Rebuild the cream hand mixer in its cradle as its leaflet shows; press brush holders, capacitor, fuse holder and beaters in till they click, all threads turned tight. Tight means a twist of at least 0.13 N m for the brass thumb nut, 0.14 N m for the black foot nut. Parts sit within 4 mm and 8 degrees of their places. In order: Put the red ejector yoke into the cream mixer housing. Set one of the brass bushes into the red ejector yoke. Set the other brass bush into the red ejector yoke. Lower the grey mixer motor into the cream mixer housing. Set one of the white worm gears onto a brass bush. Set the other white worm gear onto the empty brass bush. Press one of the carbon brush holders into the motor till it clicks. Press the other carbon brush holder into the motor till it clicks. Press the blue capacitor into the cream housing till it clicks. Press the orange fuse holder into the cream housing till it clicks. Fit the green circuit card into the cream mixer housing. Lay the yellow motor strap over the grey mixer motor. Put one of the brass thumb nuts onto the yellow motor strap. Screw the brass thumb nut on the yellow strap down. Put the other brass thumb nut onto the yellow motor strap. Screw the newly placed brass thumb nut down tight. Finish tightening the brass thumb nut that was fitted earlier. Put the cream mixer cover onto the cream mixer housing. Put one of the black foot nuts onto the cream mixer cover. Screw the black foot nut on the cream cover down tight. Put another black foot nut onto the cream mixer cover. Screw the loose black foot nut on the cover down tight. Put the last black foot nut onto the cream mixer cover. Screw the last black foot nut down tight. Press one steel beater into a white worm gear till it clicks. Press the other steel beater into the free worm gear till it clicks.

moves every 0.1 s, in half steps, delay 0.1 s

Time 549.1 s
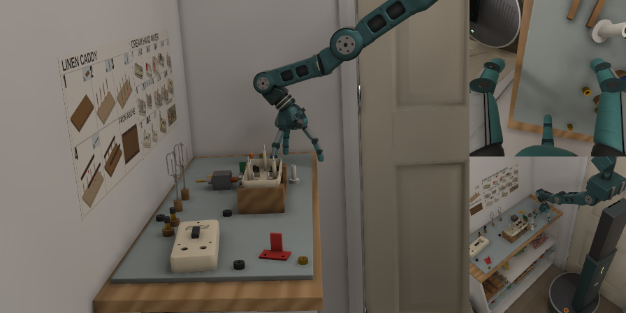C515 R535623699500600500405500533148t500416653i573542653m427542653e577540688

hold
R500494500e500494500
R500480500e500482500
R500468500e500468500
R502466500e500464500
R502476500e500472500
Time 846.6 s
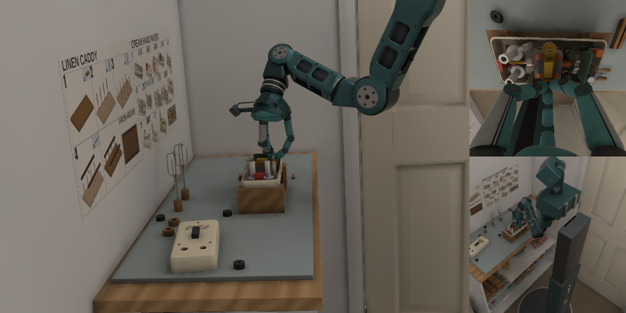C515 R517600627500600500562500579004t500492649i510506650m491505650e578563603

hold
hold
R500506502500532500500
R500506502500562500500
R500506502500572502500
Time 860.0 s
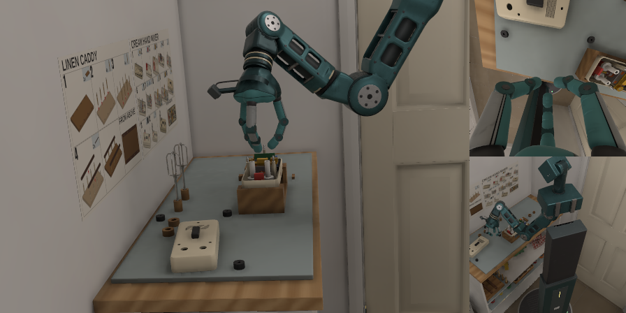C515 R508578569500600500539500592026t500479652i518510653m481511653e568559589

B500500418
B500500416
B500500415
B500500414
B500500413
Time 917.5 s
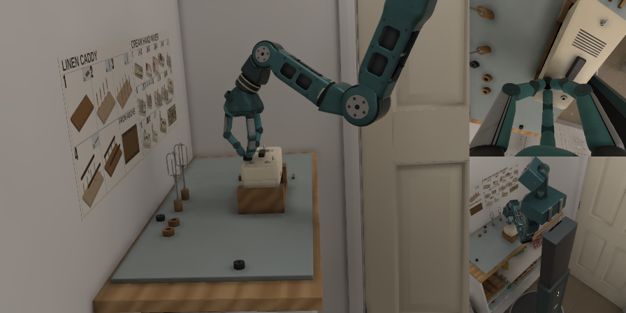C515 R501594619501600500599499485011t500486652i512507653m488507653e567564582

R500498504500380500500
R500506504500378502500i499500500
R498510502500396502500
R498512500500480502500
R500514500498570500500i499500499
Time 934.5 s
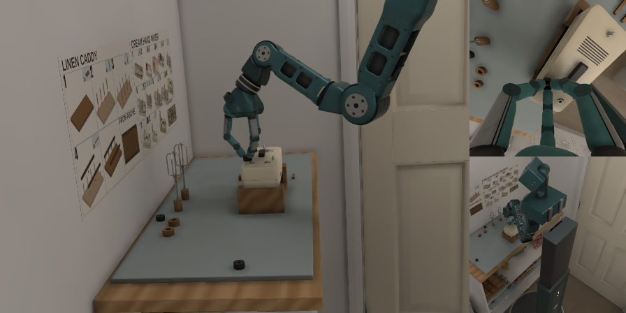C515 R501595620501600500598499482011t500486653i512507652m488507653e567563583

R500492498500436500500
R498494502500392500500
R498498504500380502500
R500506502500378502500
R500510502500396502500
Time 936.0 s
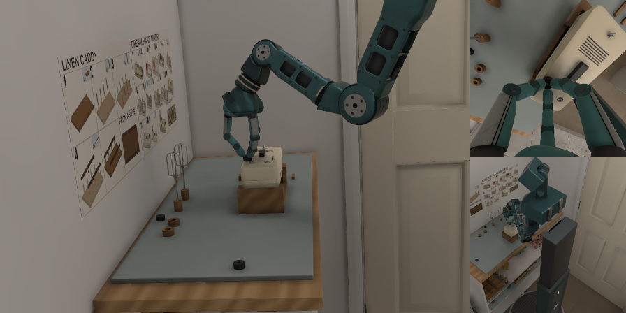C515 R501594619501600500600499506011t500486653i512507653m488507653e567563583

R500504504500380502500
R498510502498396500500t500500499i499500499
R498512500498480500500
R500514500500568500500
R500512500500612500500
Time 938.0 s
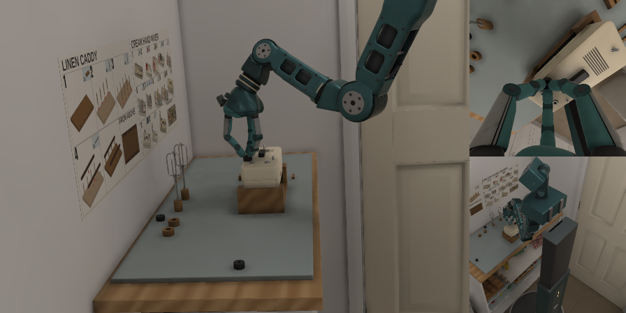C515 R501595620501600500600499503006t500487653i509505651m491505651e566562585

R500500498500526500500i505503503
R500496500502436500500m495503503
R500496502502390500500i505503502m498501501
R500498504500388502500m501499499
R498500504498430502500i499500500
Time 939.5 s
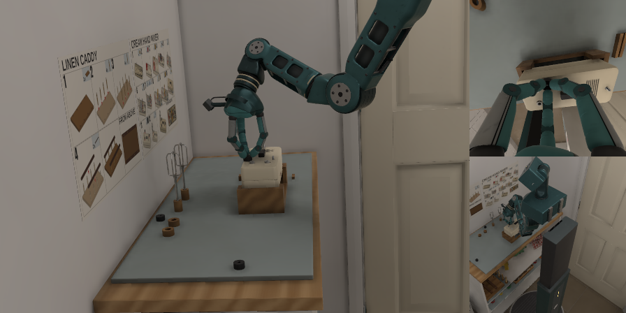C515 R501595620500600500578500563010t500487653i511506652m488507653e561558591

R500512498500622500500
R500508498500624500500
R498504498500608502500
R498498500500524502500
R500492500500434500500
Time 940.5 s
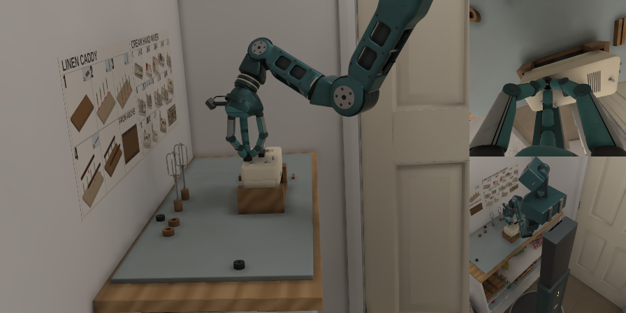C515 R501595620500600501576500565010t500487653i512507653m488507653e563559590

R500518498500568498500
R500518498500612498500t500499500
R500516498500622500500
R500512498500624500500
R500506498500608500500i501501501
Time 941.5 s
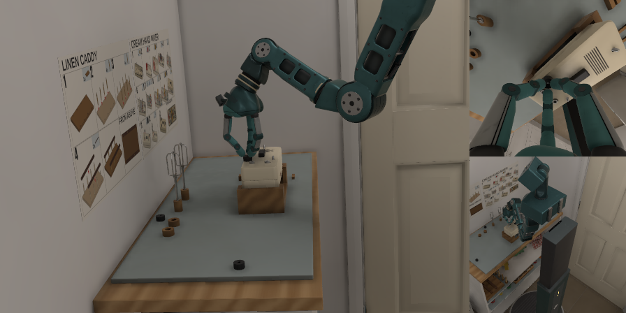C515 R501594619501600500596499527010t500486652i512507653m489506653e566562585

R498512502498396502500i499500500
R498514500500478500500m499500500
R500518500500568500500
R500518498500614500500
R500516498500624498500
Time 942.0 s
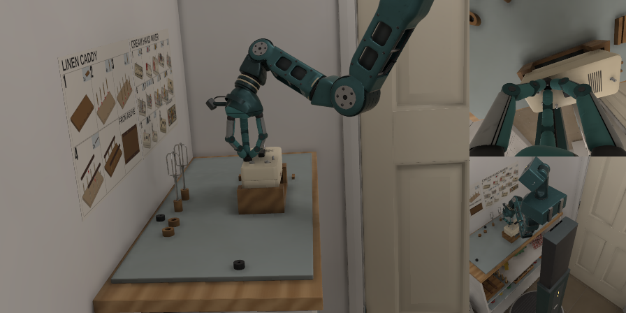C515 R501595620500600500589500546010t500487652i512507653m488507652e563559589

R500512500498624498500
R500506500500608500500i499500500
R500498498502524500500t500499501
R500492498502434500500
R500494500500390500500
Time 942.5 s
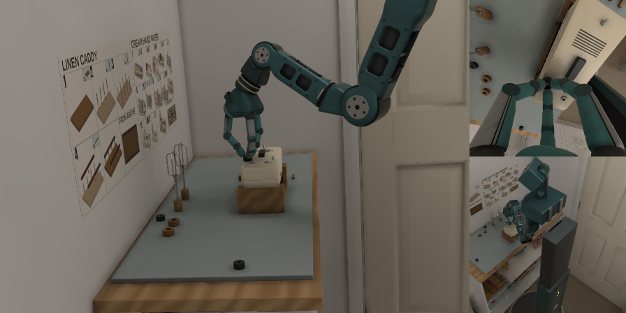C515 R501595619501600500599499485011t500486653i512507653m488507653e567564582

R500498504500382502500
R498506504498380502500t500501500
R498512502498396502500
R498516500498478500500i502501501
R498520498500568498500
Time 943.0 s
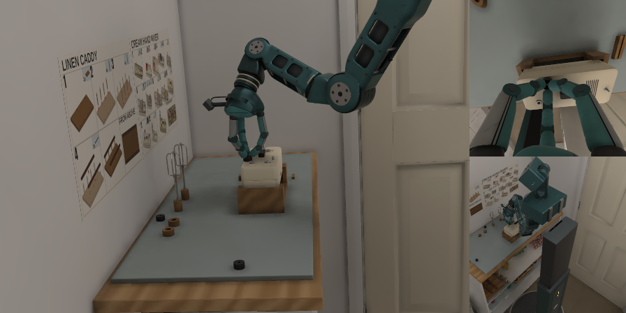C515 R501595620499600500568500573008t500487653i509505651m488507653e561558592

R500518498500614498500i504502503
R502518498500624500500t500499500i505503503
R502512498500624500500i506504504
R500506500500616500500t500499500i508504504
R500498500500576500500t500499500i508505505m501500500
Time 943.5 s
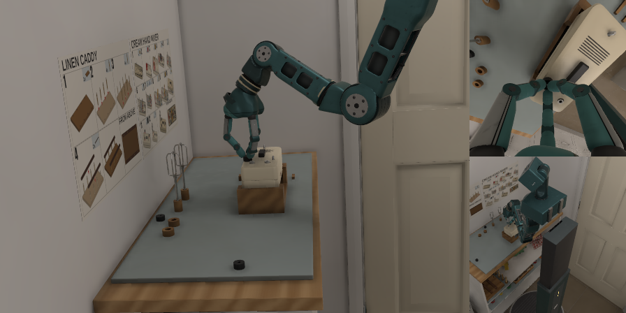C515 R501595620500600500598500481007t500487652i508504650m488507653e567563583

R500492500i509505505
hold
Ri504502502
R500498502i498499499
Ri496498498
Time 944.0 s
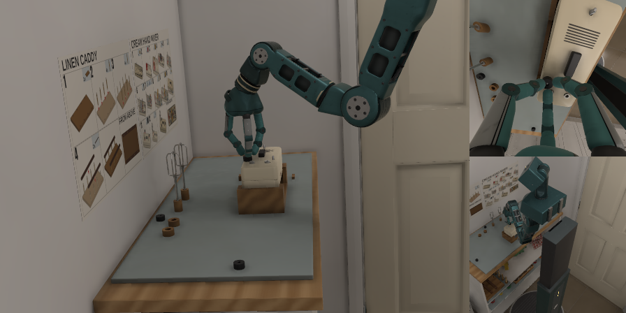C515 R501594620501600500592499460014t500486652i516509655m489507652e567564581

hold
hold
hold
R498498500
hold
hold
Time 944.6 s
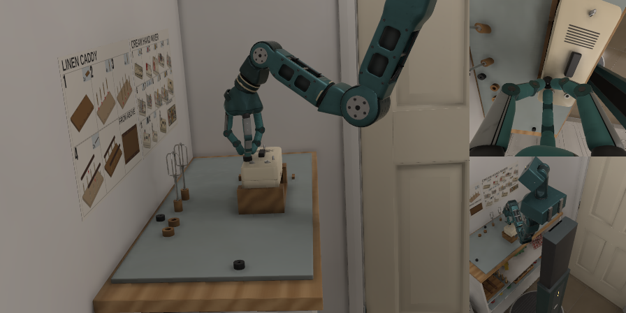C515 R500594620500600500592500460011t500486652i512507653m489507652e567564581

hold
R500500498500488500500t500495500i504502499m495503500
R500500498500472500500t500492500i507504499m492505500
R500502500500458500500
R500502502500448500500
R500500500500446500500
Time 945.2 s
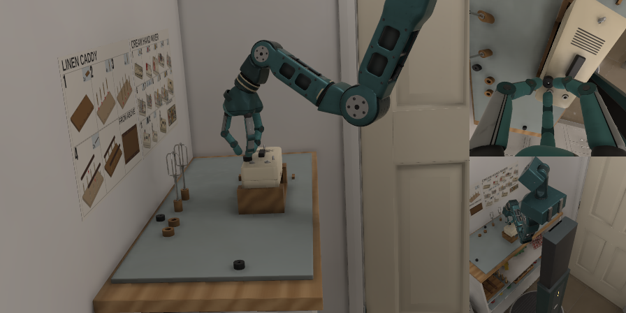C515 R500594620500600500597500477024t500479652i517510652m483510652e567563582

R500500500500446500500
R500500500498444500500
R500500500498444500500
R500500500500446500500
R500500502500446500500
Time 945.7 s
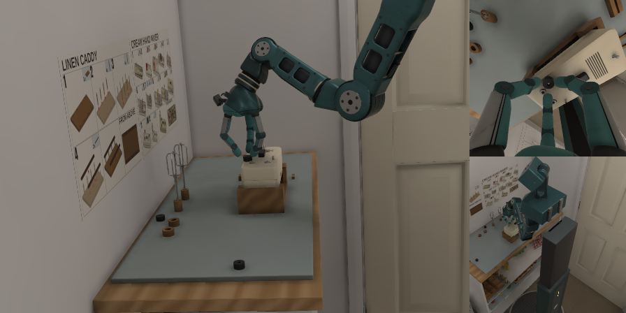C515 R500594619500600500596500529028t500478652i519511652m481511653e565561587

R502502502498446500500
R500500500498448500500
R500500500500456500500
R500502500500468500500
R500510500500484500500
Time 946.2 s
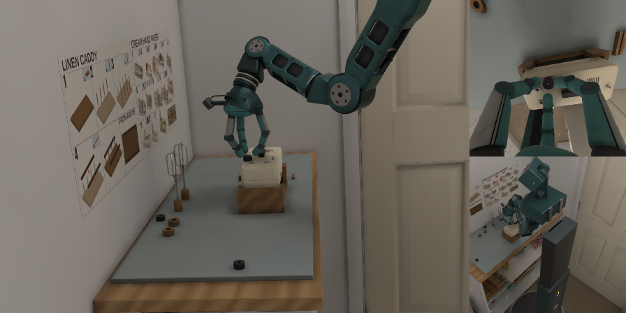C515 R500594620500600500572500570028t500478652i519511652m481511653e561558591

R500516500
R500516498
R500510498
R500506500
hold
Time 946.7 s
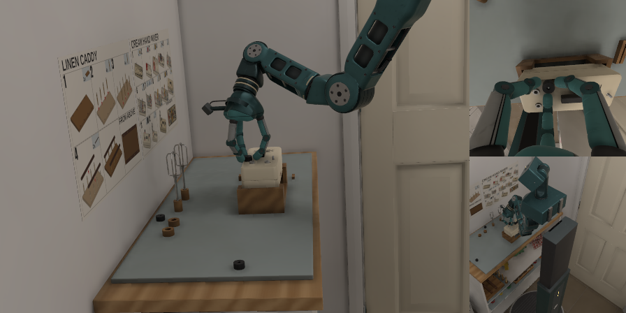C515 R500597619500600500567500575028t500478652i519511652m481511653e561558592

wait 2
Rt500499500
Rt500505500i496498500m505497500
Rt500511500i491495500m509495500
R500500500i490494500m509495500
Rt500509495i487493493m513493493
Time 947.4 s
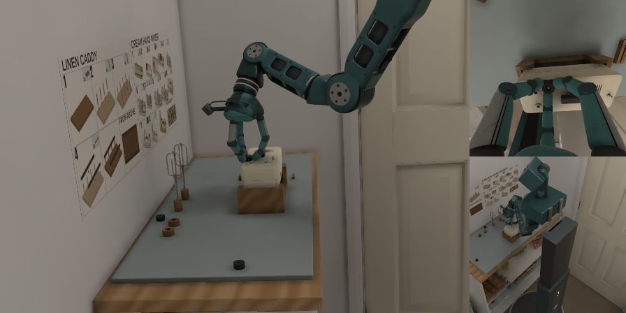C515 R500597620500600500567500575018t500484653i516509653m485509653e561558592

Rt500517488i475486482m525486482
Rt500524483i469482473m532482473
Rt500524484
Ri469482475
Rt500525484m531482475
hold
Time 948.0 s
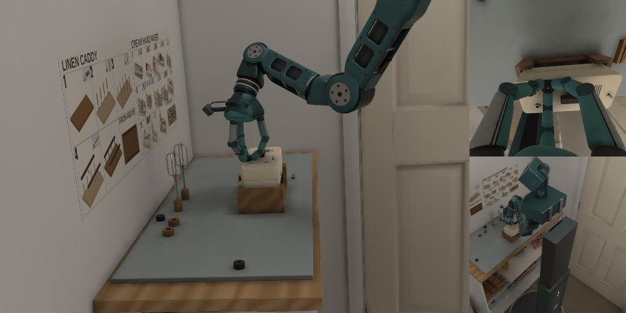C515 R501598620500600500567500574014t500485651i514508651m487508651e561558592

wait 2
R498498498500528500500
R498498498500556500500
R498498498500566500500
R498498500500568502500
R498498500500570502500
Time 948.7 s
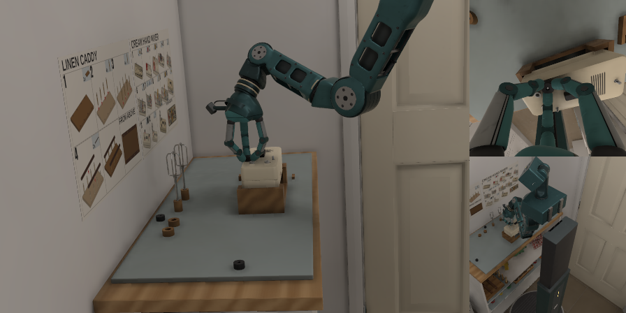C515 R501598620501600500587499550014t500485651i514508651m487508651e564560588

R498498500502570500500
R498498500502568500500
R500498500502568500500
R502498500500568500500
R502498500500564500500t500522486i468481474m529482476
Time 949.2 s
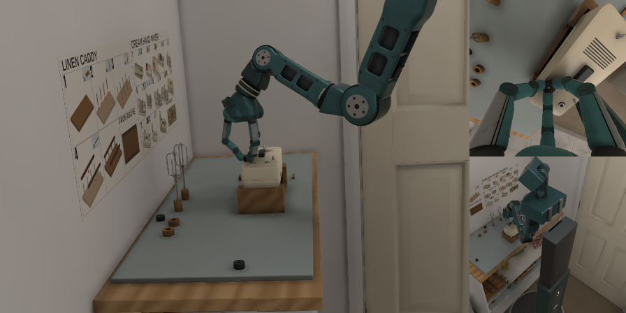C515 R500598619500600500599500489013t500486650i515509652m488507651e568564582

R502498500502542500500
hold
R504498500500504500500
hold
hold
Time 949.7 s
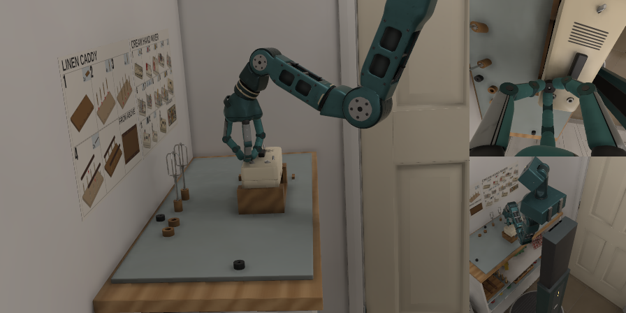C515 R500598620500600500592500460014t500487650i515509652m488507651e568564580

hold
Ri468480473m529483476
hold
Ri468480473
Rt500518490i473483480m524486482
R504494500t500507496i489493494m510494494
R504490500t500499500i500500501m500500501
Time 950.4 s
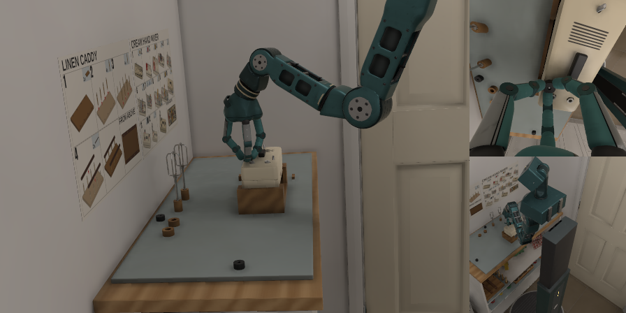C515 R500598620500600500592500460014t500486650i515509652m488507651e568564580

R504488500t500499500i501500500m499501500
R502484500500498500500t500498500i501501500m499501500
R502490500500488500500t500498500i502501499m499501499
R500496500500474500500t500497501i502501500m496502500
R500500500500460500500t500496501m496502501
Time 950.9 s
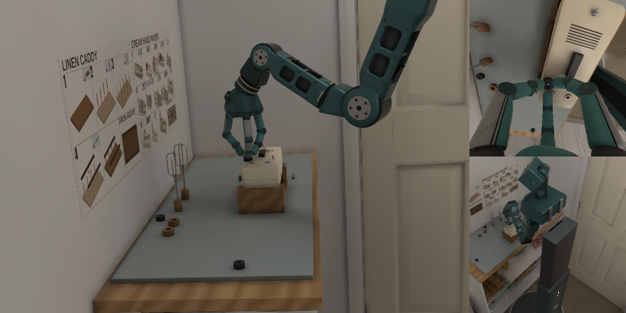C515 R501595620500600500593500463018t500484650i517510652m486508651e568564580

R498500500498450500500t500496501m496502501
R498498500498446500500t500496501i501501500
R500498500500446500500
R502500500500446500500
R502500500498444500500m499501500
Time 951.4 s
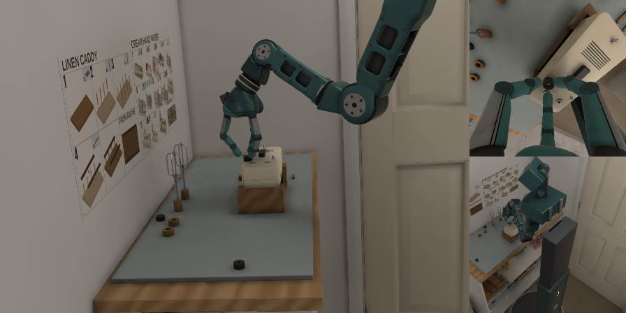C515 R500595620500600500600500507026t500479652i519511652m482511652e567563584

R500498500498444500500
R498498500500446500500
R500498500500446500500
R500498500498446500500
R500500500498456500500
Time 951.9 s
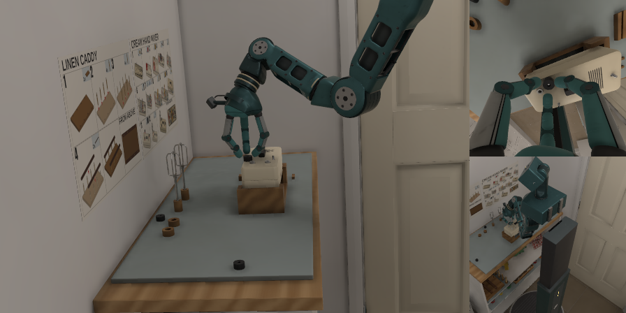C515 R500594620500600500583500555027t500478652i519511652m481511652e563560589

R500500500500468500500
R500508500500482500500
R500514500
R500516500
R502512500
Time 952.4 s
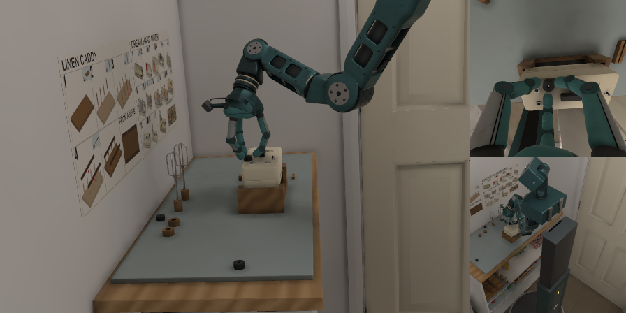C515 R500596620500600500566500575028t500478652i519511652m481511652e561557592

hold
hold
hold
Rt500504500i496498500m504498500
Rt500510500i492495500m508495500
Rt500510500i491495500m510494500
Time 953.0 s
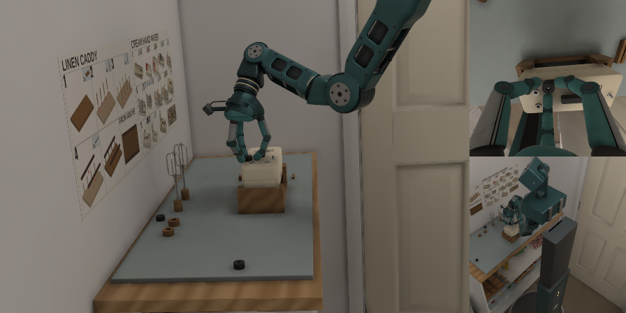C515 R501598620500600500567500574027t500479652i519511652m481511652e561558592

Rt500505497i493496496m507496496
Rt500513491i480489486m519489486
Rt500523484i469482475m530483475
Rt500525484i468481474m531482474
Rt500524485m531482475
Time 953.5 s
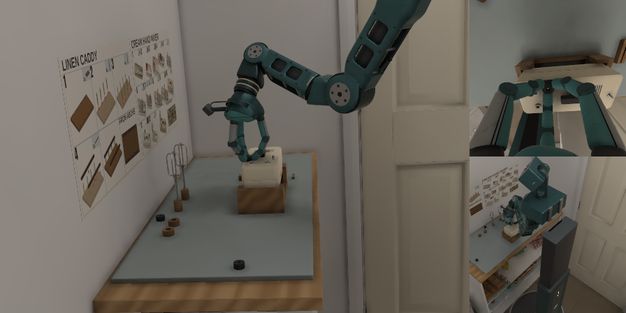C515 R501598620500600500567500574015t500485651i514508651m486508651e561558592

hold
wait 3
R500498500500528500500
R500498500500556500500
R500496498500568500500
R500498498502568500500
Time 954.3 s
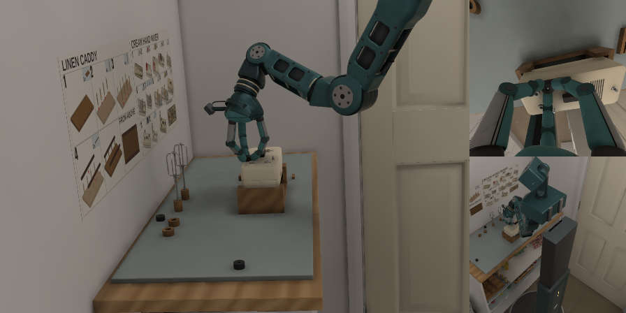C515 R501598620500600500580500560014t500485651i514508651m487508651e563559590

R500498500502568500500m529483477
R502498502500568500500
R502498502500568500500
R502498502500570500500
R504498500500570500500
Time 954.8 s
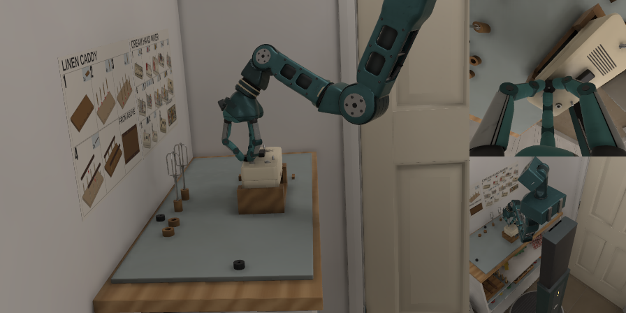C515 R500598619500600500600500502014t500486650i516509651m488507650e567563583

R504498500502564500500
R504498498500542500500t500522486i468481474
hold
R500500496i470482475m532482475
hold
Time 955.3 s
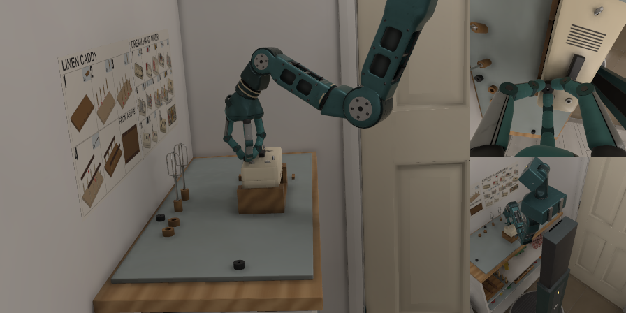C515 R501598620500600499592500460014t500486650i513508651m485508651e568564580

Rt500518490i476486483m525486483
R500498498t500506497i491495495m509495495
R500496498t500499500i501500500m500500501
R500494498t500499500m499501500
R500490498t500499500i501501500m498501500
R500484500t500499499i501501499m498501499
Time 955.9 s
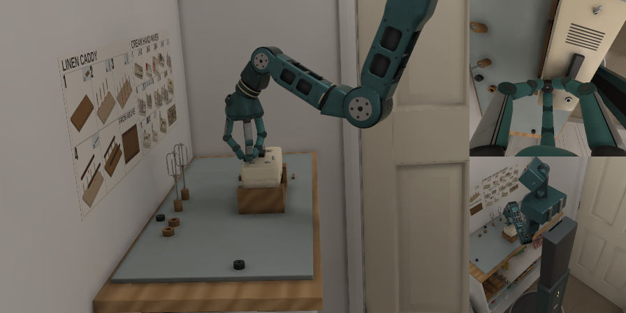C515 R501597620500600500592500460019t500483651i515509652m484509652e568564580

R500480500t500494500i505503500m495503500
R500480496500498500500t500492501i507504501m494504501
R498480486500492500500t500492501i507504501
R495484457500480500500t500495501m496502501
R492490429500468500500
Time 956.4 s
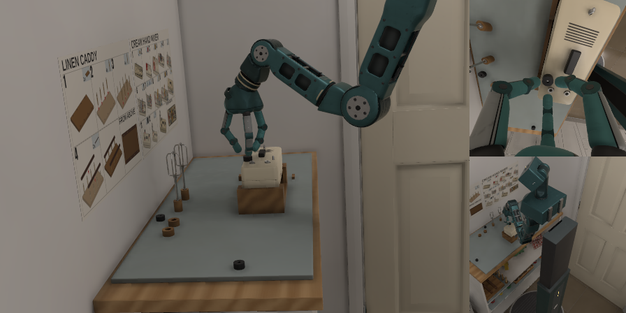C515 R500592618500600500592500462032t500476651i521512652m479512652e567564580

R490496408500454500500
R490500402500442500500
R490500406500436498500
R489500414498434500500
R491502421498434500500
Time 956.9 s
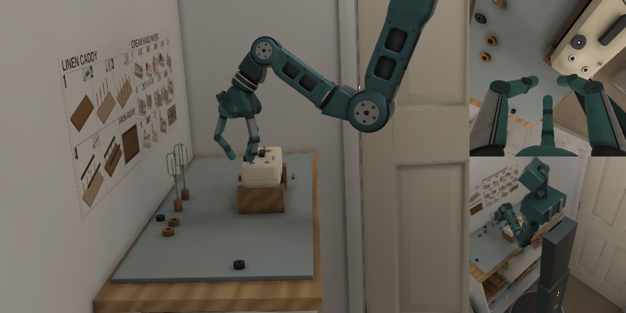C515 R498591595500600501600500506037t500473652i523513652m477513652e569566574

R492504423498436500500
R492508427498436500500
R492512429498436500500
R491518431498436500500
R491522433498436500500
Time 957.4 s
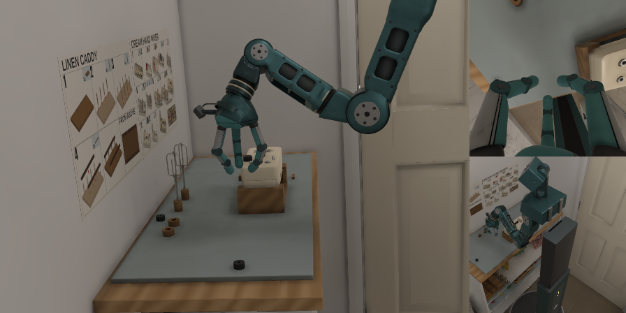C515 R496592575500600501579500562037t500473652i523513652m477513652e566565570

R493528435498436500500
R493532437500436500500
R493536435500436500500
R493536435498434500500
R493538433498434500500
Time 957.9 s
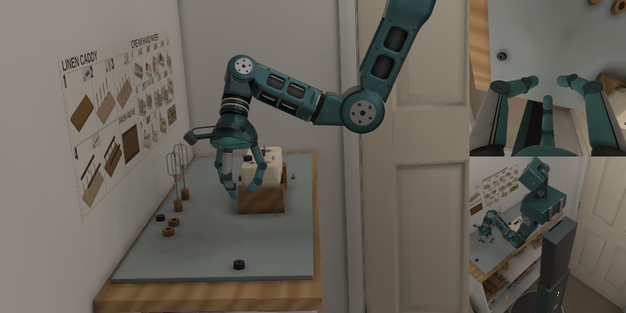C515 R494600557500600501529499596037t500473652i523513652m477513652e561563566

R491542431498436500500
R490546424500436500500
R491548421500436500500
R491552417498442500500
R491552421498450500500
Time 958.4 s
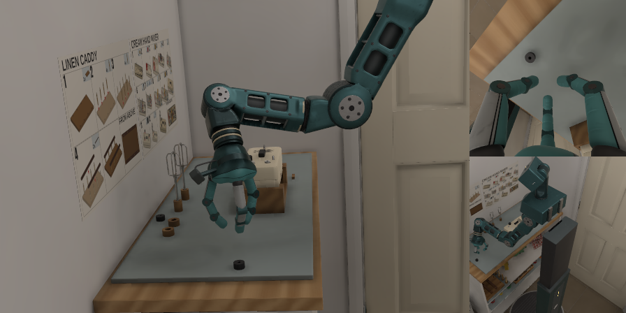C515 R492612537500600501469499595037t500473652i523513652m477513652e552559559

R494542447500468500500
R499530476500486500500
R501516494
hold
hold
